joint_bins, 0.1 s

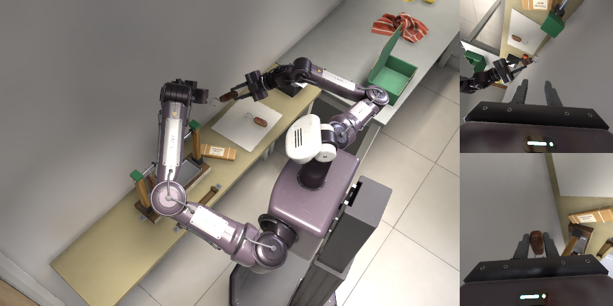R joints 124 109 -112 125 -48 5 35, 495 -353 1028, 75 37 -55, -66 41 -63, 29. L joints 108 11 -74 72 -68 23 94, 532 -159 1181, 9 -70 -71, 96 26 -13, 35. Torso joints 666. Base. Camera -26 623 2230, 27 -49 -83, -86 -51 2

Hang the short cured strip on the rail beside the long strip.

128 126 129 129 133 130 120 60 127 128 128 128 128 127 128 81 128 128 128 128
